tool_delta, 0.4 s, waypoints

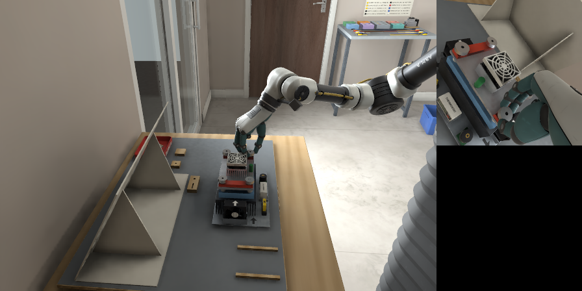R 85 513 810, 0 100 -1, -93 0 -36, 15, tips 15 31 124, 24 61 125, 6 61 125, -10 40 63, -21 39 57. Base. Camera 1466, -1 52 85, 100 2 0

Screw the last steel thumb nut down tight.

R500501500500499564485t503528489i498487495m499485493r500501495l500501496 B500500500
